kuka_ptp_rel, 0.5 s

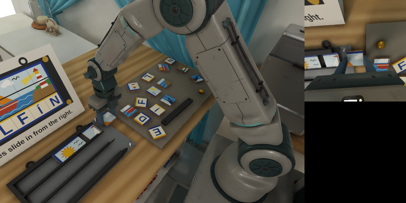R joints -11 35 -14 110 13 36 -3, 542 -2 30, 0 -1 -100, -13 -99 0, 49. Torso joints 474. Camera 189 395 626, 29 -66 -70, -87 -48 9

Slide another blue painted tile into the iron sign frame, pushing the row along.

PTP_REL {A1 -5.35, A2 1.52, A3 0.27, A4 -1.78, A5 -0.02, A6 0.42, A7 5.33}
GRIP(58.9)
